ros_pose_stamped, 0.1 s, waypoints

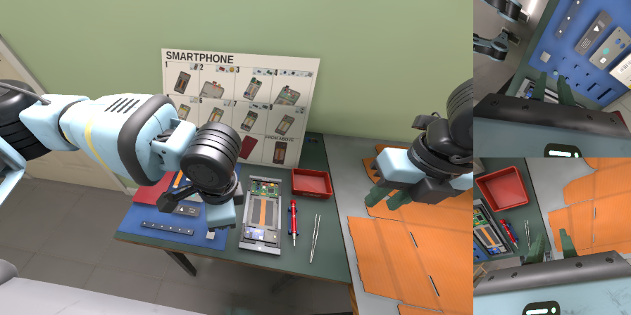R 436 -242 117, 0 0 -100, -1 -100 0, 30. L 386 72 45, 0 0 -100, 95 32 0, 22. Base. Head 9 49. Camera 221 12 444, 65 10 -75, 15 -99 0
right_pose: {position: {x: 0.4356, y: -0.2422, z: 0.1173}, orientation: {x: -1.000, y: 0.007, z: -0.002, w: 0.001}}
right_gripper: {position: 0.0299}
left_pose: {position: {x: 0.3858, y: 0.0715, z: 0.0454}, orientation: {x: -0.583, y: -0.812, z: -0.001, w: 0.002}}
left_gripper: {position: 0.0220}
base: {forward: 0.0000, left: 0.0000, turn_left: 0.000}
head: {pan: 0.152, tilt: 0.849}

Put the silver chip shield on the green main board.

right_pose: {position: {x: 0.4364, y: -0.2414, z: 0.1182}, orientation: {x: -1.000, y: 0.007, z: -0.002, w: 0.001}}
left_pose: {position: {x: 0.3727, y: 0.0810, z: 0.0451}, orientation: {x: -0.645, y: -0.764, z: -0.001, w: 0.003}}
head: {pan: 0.166, tilt: 0.839}
